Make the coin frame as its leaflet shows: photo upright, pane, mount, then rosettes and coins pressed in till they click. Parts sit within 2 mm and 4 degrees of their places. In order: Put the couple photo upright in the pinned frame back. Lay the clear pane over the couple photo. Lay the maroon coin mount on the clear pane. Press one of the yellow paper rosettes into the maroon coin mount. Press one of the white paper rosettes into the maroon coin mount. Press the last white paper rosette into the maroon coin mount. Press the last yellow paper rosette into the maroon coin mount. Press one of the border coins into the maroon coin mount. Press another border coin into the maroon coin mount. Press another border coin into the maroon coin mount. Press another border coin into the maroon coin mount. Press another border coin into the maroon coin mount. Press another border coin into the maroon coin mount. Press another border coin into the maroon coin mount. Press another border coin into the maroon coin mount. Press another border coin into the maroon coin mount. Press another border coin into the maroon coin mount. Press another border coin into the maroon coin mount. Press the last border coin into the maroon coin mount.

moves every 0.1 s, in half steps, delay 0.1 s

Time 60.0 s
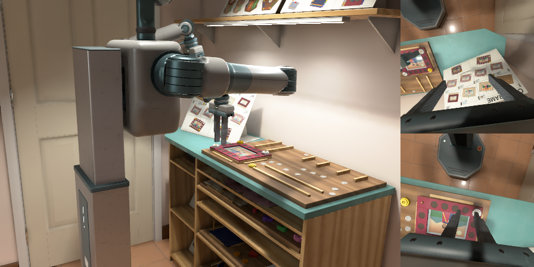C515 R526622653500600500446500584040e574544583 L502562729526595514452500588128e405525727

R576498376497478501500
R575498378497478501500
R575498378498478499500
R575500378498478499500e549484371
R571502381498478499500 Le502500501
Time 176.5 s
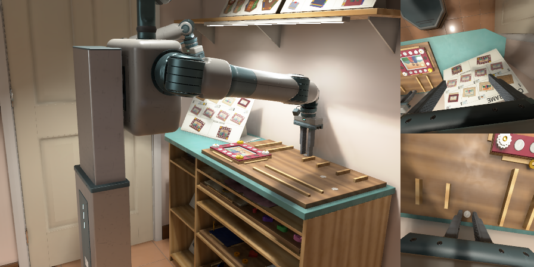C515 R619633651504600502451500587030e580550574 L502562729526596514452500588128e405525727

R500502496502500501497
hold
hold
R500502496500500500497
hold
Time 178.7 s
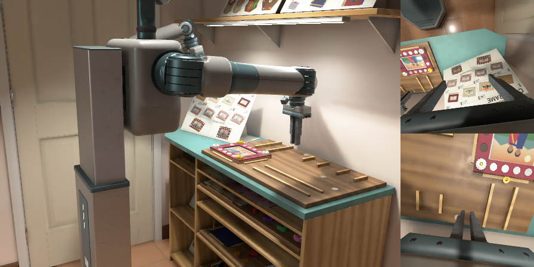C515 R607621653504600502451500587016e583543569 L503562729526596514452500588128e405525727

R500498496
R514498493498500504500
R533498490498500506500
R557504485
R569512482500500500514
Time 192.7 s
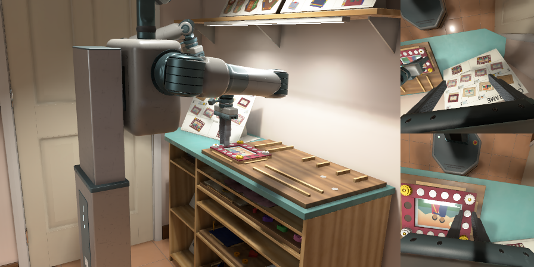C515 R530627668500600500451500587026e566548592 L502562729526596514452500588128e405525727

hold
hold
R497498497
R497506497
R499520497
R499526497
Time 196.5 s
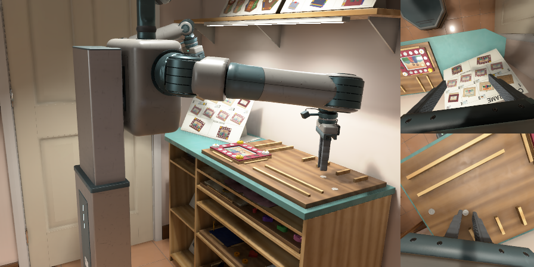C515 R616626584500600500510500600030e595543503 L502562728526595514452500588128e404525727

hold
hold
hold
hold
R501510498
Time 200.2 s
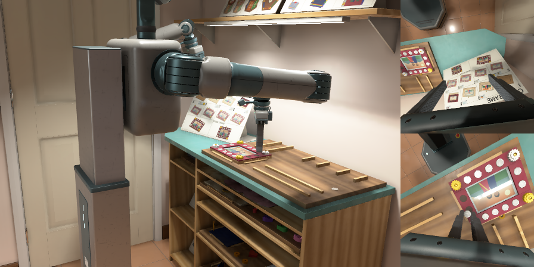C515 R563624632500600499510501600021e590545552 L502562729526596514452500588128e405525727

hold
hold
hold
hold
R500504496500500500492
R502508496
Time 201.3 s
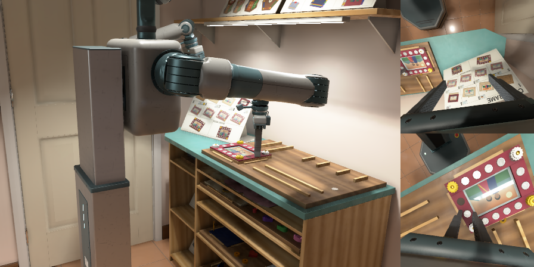C515 R562629633500600500510500600026e589549553 L502562729526596514452500588128e405525727

hold
R499494497
R499490497
R499488497
hold
hold
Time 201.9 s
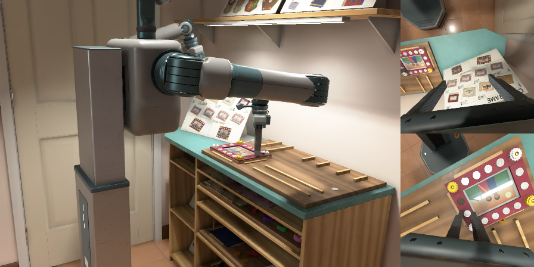C515 R562628633500600500510500600026e590548554 L502562729526596514452500588128e405525727

hold
R499498497500500500481
hold
hold
hold
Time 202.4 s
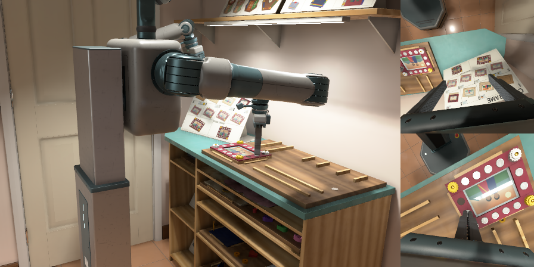C515 R562627633500600499510501599003e590548554 L502562729526596514452500588128e405525727

R499506497
R499520497
R499528497
hold
hold
hold
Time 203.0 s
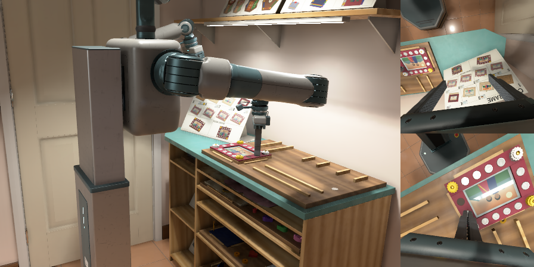C515 R562629633500600500510500600003e589549554 L502562728526595514452500588128e405525727

hold
hold
R500496496
R504474491e505478493
R521458466
R541448435
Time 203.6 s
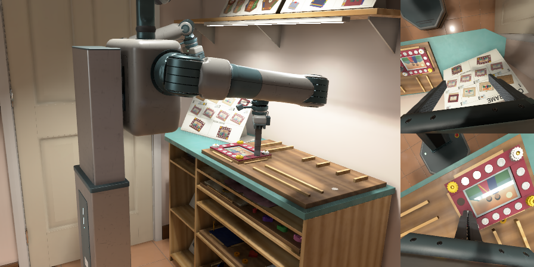C515 R562628633500600499510501600003e589548554 L502563729526596514452500588128e405525727

R562460403
R574478386502500501527
R580490380
R582496381
R582498381
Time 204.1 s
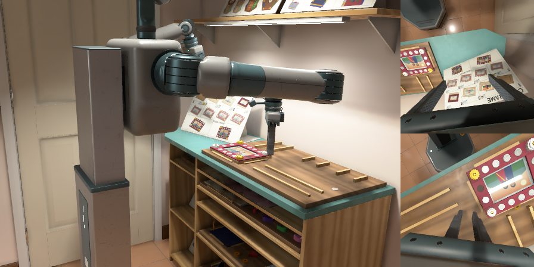C515 R574621616500600500510500600030e595543533 L502562728526595514452500588128e405525727

R581498378
R582498376e496488378
R580498376e491484380
R582500376
R581500378
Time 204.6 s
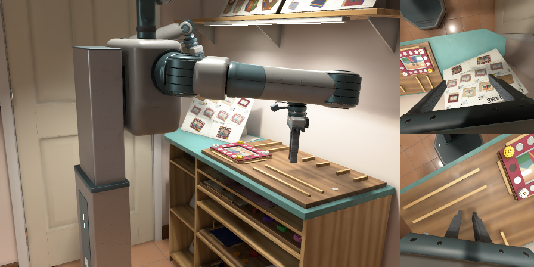C515 R591621591500600500510500600030e595541507 L502562729526595514452500588128e404525727

R581500378
R581498378
R581498378
R577502383
R563522405
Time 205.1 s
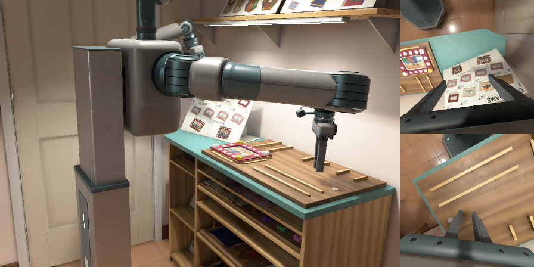C515 R608621567499600501510500600030e590540484 L502562729526595514452500588128e405525727

R543542431e486514468
R523550462e495516491
R510542482
R502526494
hold
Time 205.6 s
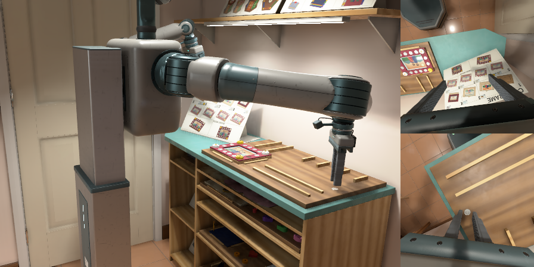C515 R618628554499600500510500600030e587542476 L503562728526596514452500588128e405525727

hold
hold
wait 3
R497498501
hold
hold
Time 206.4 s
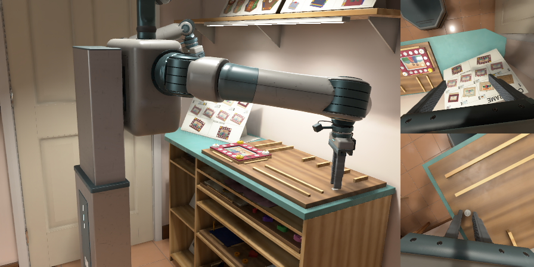C515 R618630554500600500510500600030e587543476 L503562728526596514452500588128e405525727

hold
hold
R501510498
R501522498
R499524497
R499518497
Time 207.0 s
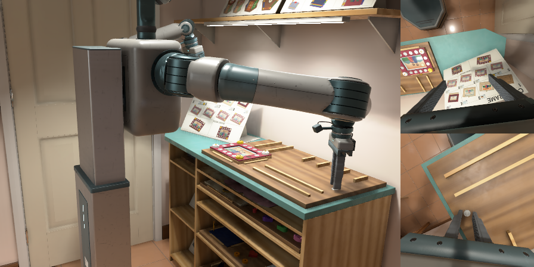C515 R618631554500600500510500600030e587543477 L502562728526595514452500588128e405525727

hold
hold
hold
R499504497500500500497
hold
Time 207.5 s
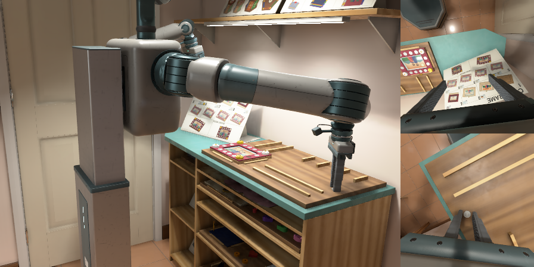C515 R618633554500600500510500600030e587544477 L502562729526595514452500588128e405525727

R499504497500502500497
hold
R499504497500500500497
hold
R499504497500500500497
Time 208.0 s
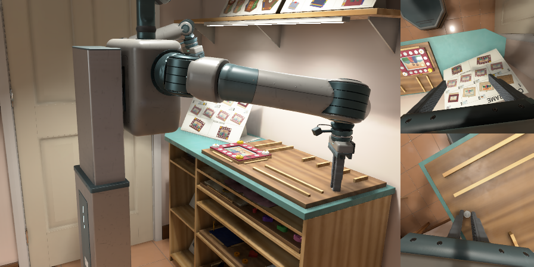C515 R618633554500600500510500599022e587544477 L502562729526595514452500588128e405525727

hold
R498500499
R498482499
R495458502
R480434520
R459426543
R434444572e519478546
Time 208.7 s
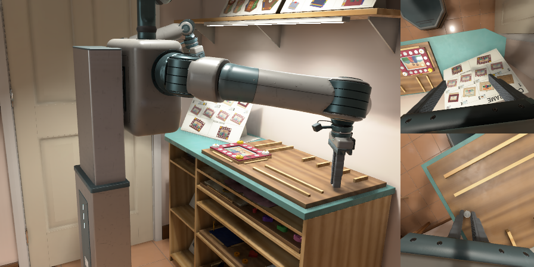C515 R617628555500600500511500599021e587542477 L503562728526596514452500588128e405525727

R417470591e526490570
R407490604e530496587
R403498608
R403498608
R403498608
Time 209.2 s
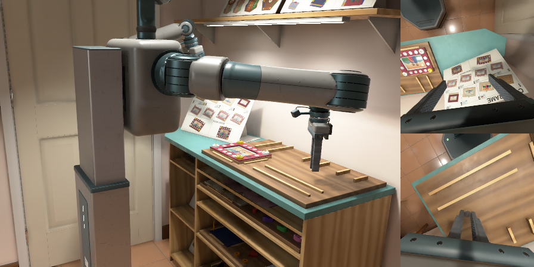C515 R602622573500600500510500599021e592540489 L503562729526596514452500588128e405525727

R401498608
R400500609
R400500609
R403500608e503508634
R403498608
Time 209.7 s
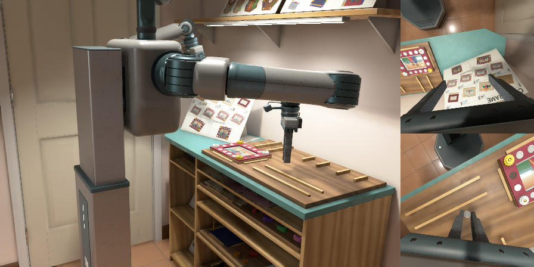C515 R582622595500600500510500599021e596542512 L502562729526596514452500588128e405525727

R403498608
R404498606
R404500605
R416508592
R431518575
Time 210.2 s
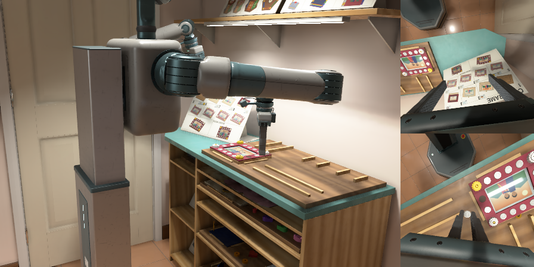C515 R562622618500600499510501599021e594544540 L502562729526596514452500588128e405525727

R456526546
R477528523
R493520506
hold
hold
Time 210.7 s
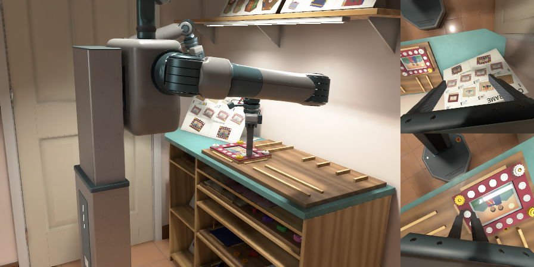C515 R553626628500600500511500599021e590548552 L502562729526596514452500588128e405525727

hold
hold
R499504497500500500492
R500508496
R500510496
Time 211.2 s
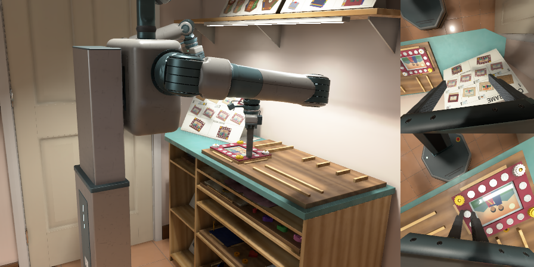C515 R553627628500600500510500599021e590548552 L502562729526595514452500588128e405525727

R500508496500500500510
R499504497500500500505
hold
R499496497
R499492497
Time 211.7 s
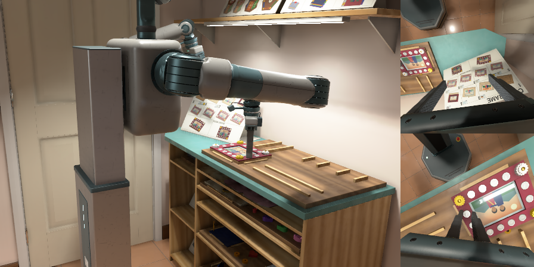C515 R553629628500600500511500599026e590549552 L502562729526595514452500588128e405525727

R499490497
R499490497
hold
hold
R499498497500500500481
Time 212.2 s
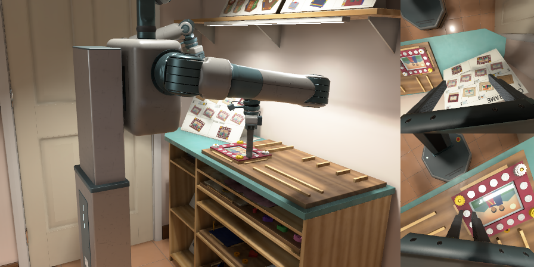C515 R553627628500600500510500599026e590549552 L502562729526596514452500588128e405525727

hold
hold
hold
R499500497
R499514497
R499526497
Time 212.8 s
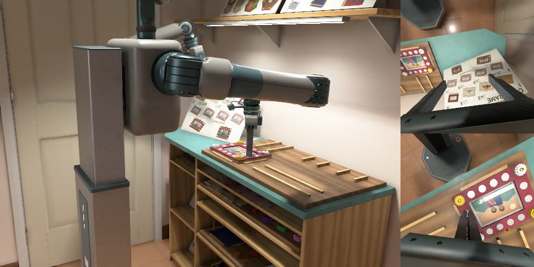C515 R553627628500600500510500599003e590548552 L502562729526596514452500588128e405525727

R499526497
hold
hold
hold
hold
